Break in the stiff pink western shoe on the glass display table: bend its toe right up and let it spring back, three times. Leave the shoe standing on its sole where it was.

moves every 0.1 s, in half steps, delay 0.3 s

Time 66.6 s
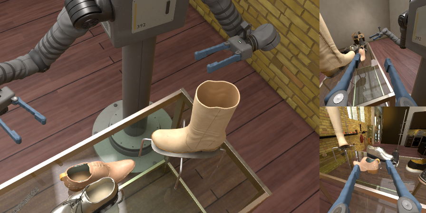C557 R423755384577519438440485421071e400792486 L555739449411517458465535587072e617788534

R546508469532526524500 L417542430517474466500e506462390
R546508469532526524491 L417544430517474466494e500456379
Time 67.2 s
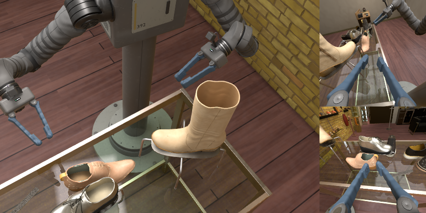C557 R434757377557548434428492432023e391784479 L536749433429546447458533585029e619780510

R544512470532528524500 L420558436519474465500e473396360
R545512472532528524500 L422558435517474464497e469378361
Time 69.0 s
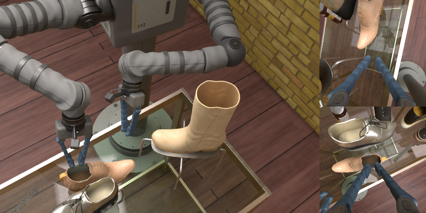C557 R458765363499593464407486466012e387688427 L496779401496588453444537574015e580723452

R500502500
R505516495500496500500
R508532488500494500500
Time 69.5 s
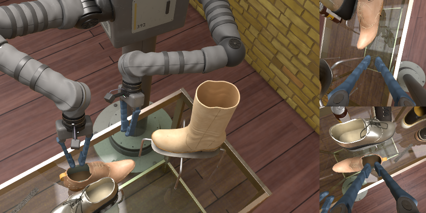C557 R458765363499593464407486466012e387688427 L496779401496588453444537574015e580723452

R504572472
R502568473
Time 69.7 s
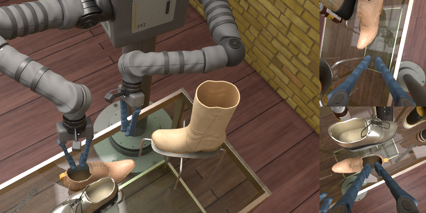C557 R459769362500593464408486464012e389689426 L496779400496588453444537574015e580723452

R501556477
R500542484500500500526
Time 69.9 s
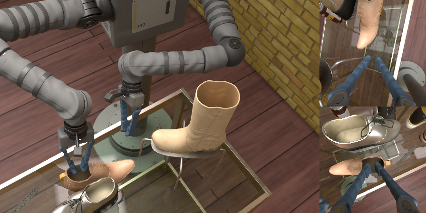C557 R460774360500593464408486464012e390689423 L496779401496588453444537574015e580723452

R500526490
hold
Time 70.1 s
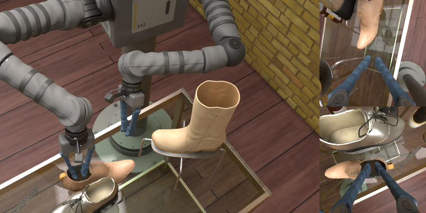C557 R460779358500593464408486464012e392690421 L496779401496588453444537574015e580723452

R500508498
hold
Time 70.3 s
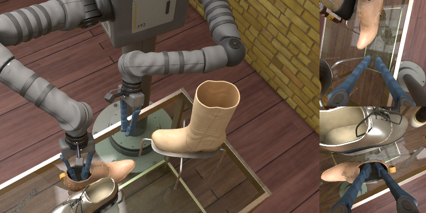C557 R460782357500593464408486464012e393691420 L496779401496588453444537574015e580723452

hold
hold
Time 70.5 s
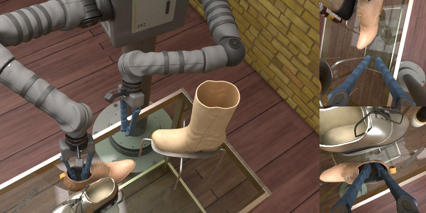C557 R460782356500593464408486464021e393691420 L496779401496588453444537574015e580723452

hold
hold
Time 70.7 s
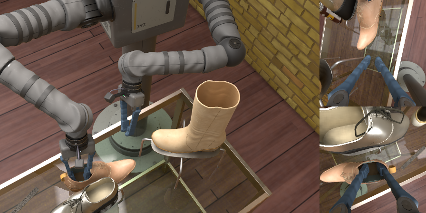C557 R460782357501594465408487464030e393691420 L496779401496588453444537574015e580723452

hold
hold
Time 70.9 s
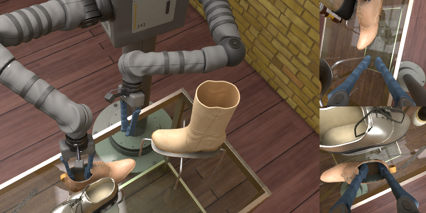C557 R460782357501594466408487464031e393691420 L496779401496588453444537574015e580723452

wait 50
R497504497
hold
hold
hold
hold
hold
hold
hold
hold
hold
hold
hold
hold
hold
R497500497496498501511
R496494499496494501500
R491492506496486501500
R487490515496476501500
R484490522496468501500
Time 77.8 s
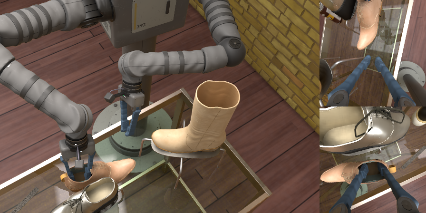C557 R460782357501594465408487463031e393691420 L496779400496588453444537574015e580723452

R483494526498464500500
R483500526500466500500
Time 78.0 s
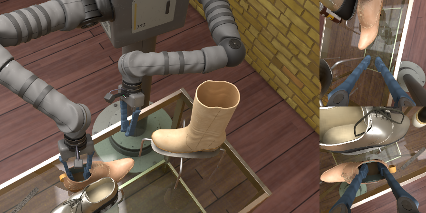C557 R459782357502593465410486459033e391692422 L496779400496588453444537574015e580723452

R487506523502470500500
R491510516502478498500
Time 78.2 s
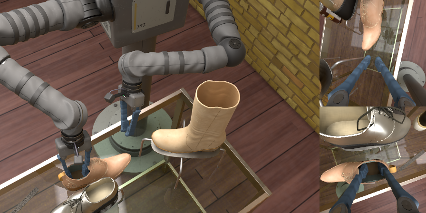C557 R457781359505593464414486450033e387695425 L496779400496588453444537574015e580723452

R496514509500486498500
R497518507
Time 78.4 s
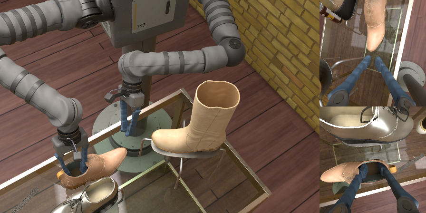C557 R456781361508593465419485443033e383699428 L496779400496588453444537574015e580723452

R497520505
R497522505
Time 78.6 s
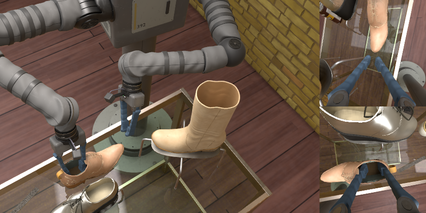C557 R456782362511593465422487439033e381702430 L496779401496588453444537574015e580723452

Re501506496
hold
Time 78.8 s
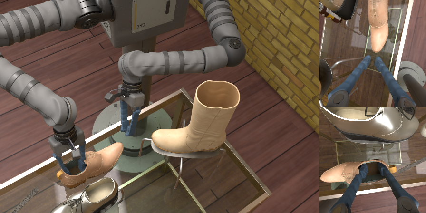C557 R456782362512593466422487438034e380703430 L496779401496588453444537574015e580723452

hold
hold
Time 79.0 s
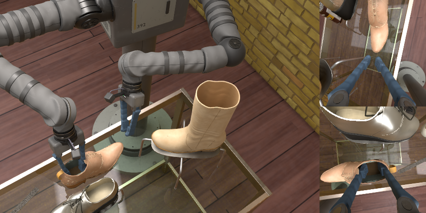C557 R456782362512593466422487438034e381703430 L496779401496588453444537574015e580723452

hold
hold
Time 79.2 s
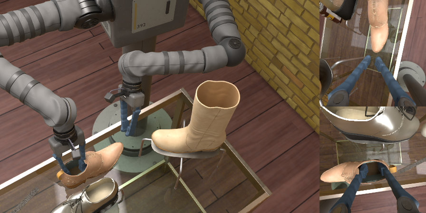C557 R456782362512593466422487438034e381703430 L496779401496588453444537574015e580723452

R497522505 L500510500500494500500
L500520500500490500500e491496498
R497524505 L502534498e491492498
R497526503498500502500 L505544495e496490499
